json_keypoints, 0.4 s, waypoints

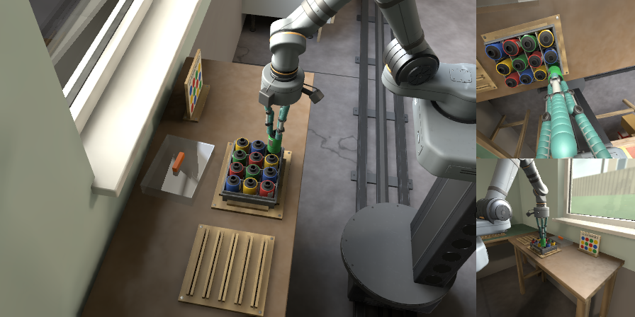R 514 109 144, 1 0 -100, 50 -87 1, 17. Base. Camera 473 953 1046, 11 -63 -77, -98 -18 1
{"arm": {"points": [513.3, 108.6, 264.2, 505.2, 124.8, 144.1, 523.8, 92.3, 144.3]}, "base": [0.0, 0.0, 0.000]}

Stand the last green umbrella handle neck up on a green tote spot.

{"arm": {"points": [513.0, 107.3, 246.9, 506.8, 120.4, 126.9, 521.7, 94.2, 127.0]}, "base": [0.0, 0.5, 0.000]}
